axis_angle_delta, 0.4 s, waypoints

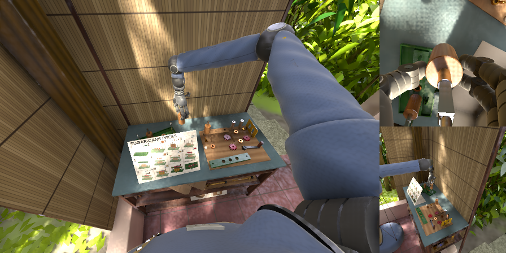R 839 -115 259, 0 0 -100, -92 -38 0, 41, tips 0 -32 177, 15 32 178, -15 31 178. Base. Head -13 46. Camera 138 -23 866, 68 -15 -72, -22 -98 0

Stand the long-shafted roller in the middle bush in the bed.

position: 1.0 14.5 -4.1; rotation: 0.00 -0.09 -1.00 4.2; gripper: 2.6; thumb: 0.0 1.5 -0.5; index: 0.0 -1.2 -0.3; middle: 0.0 -1.2 -0.3
base: 0.0 0.0 0.0
head: 0.1 0.0
